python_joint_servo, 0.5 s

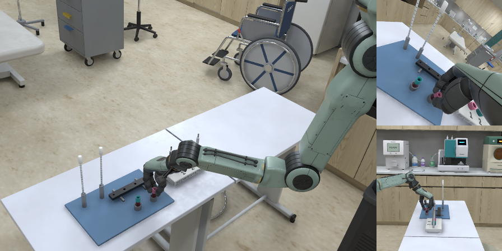R joints -36 3 92 -24 -68 43, 529 254 790, 0 0 -100, 100 -5 0, 9, tips 19 40 148, 31 68 151, 8 67 150, -13 49 76. Torso joints 711. Camera -179 942 1742, 54 -63 -56, -71 -69 9
arm.servo_j([-0.637, 0.061, 1.614, -0.425, -1.184, 0.750])
arm.gripper.move(0.009)
arm.move_thumb(0.019, 0.040, 0.148)
arm.move_index(0.031, 0.068, 0.151)
arm.move_middle(0.008, 0.067, 0.150)
arm.move_ring(-0.013, 0.049, 0.076)
torso.move(0.711)

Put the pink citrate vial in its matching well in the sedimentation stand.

arm.servo_j([-0.637, 0.062, 1.655, -0.419, -1.222, 0.732])
arm.gripper.move(0.000)
arm.move_thumb(0.019, 0.043, 0.148)
arm.move_index(0.030, 0.065, 0.150)
arm.move_middle(0.008, 0.065, 0.149)
arm.move_ring(-0.013, 0.050, 0.074)
